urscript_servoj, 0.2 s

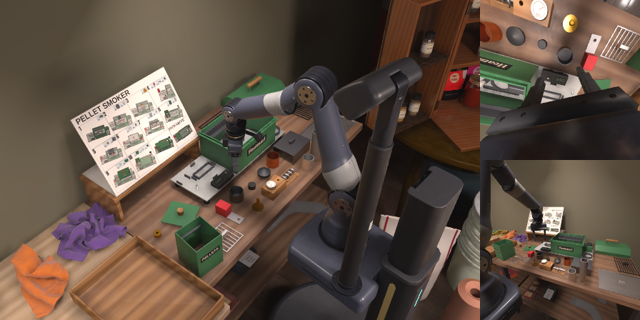R joints -9 30 89 0 60 148, 493 65 177, 0 0 -100, -65 76 -1, 66. Torso joints 507. Base. Camera -396 919 1278, 53 -52 -66, -71 -71 -1
servoj([-0.1497, 0.5306, 1.5530, -0.0056, 1.0538, 2.5804])
rq_move(103)
set_torso([0.507])
set_base([0.000, 0.000, 0.0000])

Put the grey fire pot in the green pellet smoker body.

servoj([-0.1847, 0.5947, 1.6274, -0.0073, 0.9164, 2.6783])
set_base([0.000, 0.000, 0.0001])
